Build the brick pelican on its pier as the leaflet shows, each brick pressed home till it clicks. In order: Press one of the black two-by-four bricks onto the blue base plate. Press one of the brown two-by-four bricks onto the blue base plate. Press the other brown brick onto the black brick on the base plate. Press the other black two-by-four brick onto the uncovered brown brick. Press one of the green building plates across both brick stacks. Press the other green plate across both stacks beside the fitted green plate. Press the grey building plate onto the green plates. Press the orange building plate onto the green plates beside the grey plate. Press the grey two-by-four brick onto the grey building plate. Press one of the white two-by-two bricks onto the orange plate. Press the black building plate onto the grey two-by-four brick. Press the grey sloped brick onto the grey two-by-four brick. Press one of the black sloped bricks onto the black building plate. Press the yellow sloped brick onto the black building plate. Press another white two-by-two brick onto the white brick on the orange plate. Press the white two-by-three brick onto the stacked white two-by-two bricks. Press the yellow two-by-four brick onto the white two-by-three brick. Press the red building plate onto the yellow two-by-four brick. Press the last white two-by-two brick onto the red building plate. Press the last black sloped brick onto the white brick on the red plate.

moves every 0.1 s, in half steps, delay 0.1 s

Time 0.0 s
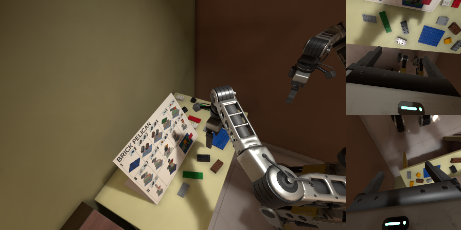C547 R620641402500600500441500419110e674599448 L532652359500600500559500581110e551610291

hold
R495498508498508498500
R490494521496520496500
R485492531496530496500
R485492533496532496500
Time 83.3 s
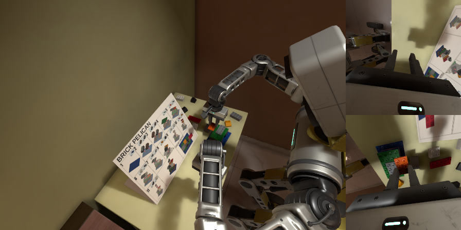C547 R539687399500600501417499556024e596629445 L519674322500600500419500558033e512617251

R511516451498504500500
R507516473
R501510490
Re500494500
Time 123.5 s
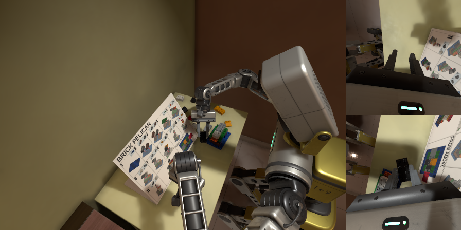C547 R522688381500587451400501501030e582652448 L499670311500600500418500558033e511632242

R493552427500470502500e450524455
R495538449500480500500e463520464
R497524470500488500500
R497512488
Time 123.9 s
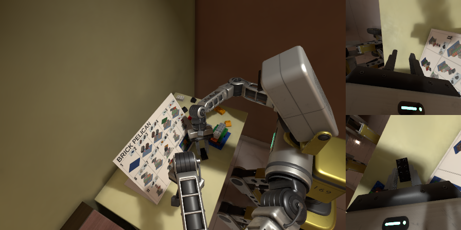C547 R521699366511587451402501479030e570656439 L499670311500600500418500558033e511632242

R500504496
hold
hold
R500512500498500500500
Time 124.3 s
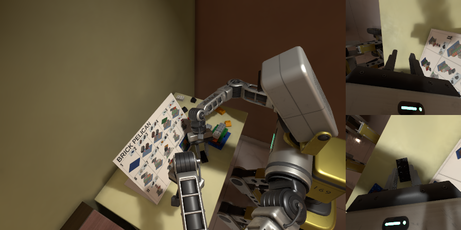C547 R521701364512587451403500477030e569657438 L499670311500600500418500558033e511632242

R500522500496500502500
R500528502496500502500
R498522502
R498518500498500500500
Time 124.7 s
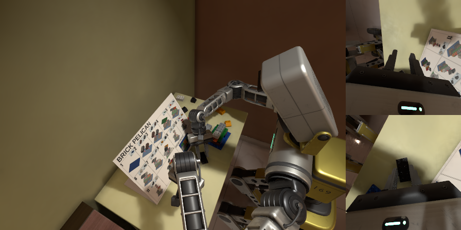C547 R521704364511586449403499477030e570660438 L499670311500600500418500558033e511632242

R500512500
R500506500
R500502500
hold
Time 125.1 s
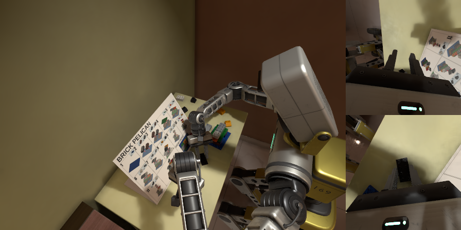C547 R521707364511585449403499477030e571662438 L499670311500600500418500558033e511632242

hold
R500502500500500500510
R500502500500500500509
hold
hold
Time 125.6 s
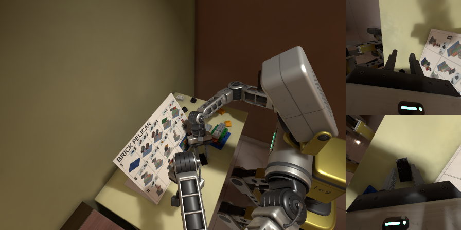C547 R521707364511585449403499477039e571662438 L499670311500600500418500558033e511632242

R498494500502502500500
R498486500502506500500
R498484500506518501500
R496488502512536501500
